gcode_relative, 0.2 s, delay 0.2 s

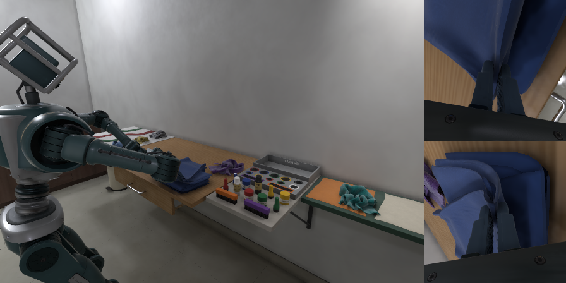R 543 -115 897, 65 6 -76, -76 -6 -65, 7. L 526 90 892, 64 6 -77, -77 -6 -64, 7. Base. Camera -65 -991 1403, 66 69 -29, 72 -69 -1

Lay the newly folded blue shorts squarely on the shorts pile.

T1 G91 G1 X-3.0 Y0.2 Z-5.9 A0.0 B0.0 C0.0 S7.5
T2 G91 G1 X-3.6 Y0.0 Z-6.0 A0.0 B0.0 C0.0 S4.4
